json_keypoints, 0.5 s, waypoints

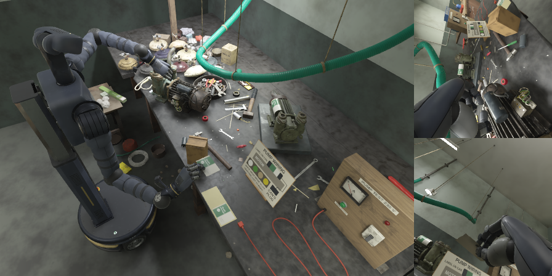R 398 -515 970, 98 -2 -21, 21 0 98, 0, tips 15 42 124, 24 54 125, 6 52 125, -11 43 56, -22 42 51. L 569 109 1027, 48 12 -87, -24 97 0, 4, tips 18 -34 107, 18 -61 108, 7 -44 74, -10 -40 66, -22 -39 60. Base. Camera 33 -1117 1932, 37 57 -73, 83 -55 0
{"right": {"points": [280.7, -512.4, 995.7, 395.7, -514.8, 960.2, 400.0, -514.9, 979.7], "thumb": [15.3, 41.5, 124.0], "index": [23.6, 53.5, 124.7], "middle": [5.7, 51.6, 125.3], "ring": [-10.6, 42.6, 56.1], "little": [-22.2, 42.0, 50.6]}, "left": {"points": [511.1, 94.8, 1130.9, 566.4, 120.9, 1027.0, 572.1, 98.0, 1026.9], "thumb": [17.8, -33.7, 106.5], "index": [18.1, -60.9, 107.9], "middle": [6.7, -43.6, 73.9], "ring": [-9.8, -40.1, 65.9], "little": [-21.7, -39.5, 59.6]}, "base": [0.0, 0.0, 0.000]}

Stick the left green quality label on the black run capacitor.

{"right": {"points": [432.8, -436.5, 1080.6, 547.5, -420.6, 1047.3, 551.3, -420.0, 1066.9], "thumb": [16.4, 53.1, 119.8], "index": [22.8, 49.5, 123.6], "middle": [5.4, 45.6, 122.4], "ring": [-10.8, 42.9, 56.1], "little": [-21.8, 42.0, 50.4]}, "left": {"points": [511.3, 94.8, 1130.7, 566.5, 120.9, 1026.7, 572.2, 98.0, 1026.7], "thumb": [17.8, -32.9, 106.9], "index": [18.1, -61.4, 107.8], "middle": [6.7, -43.7, 74.0], "ring": [-9.9, -40.5, 65.6], "little": [-21.6, -39.5, 59.7]}}
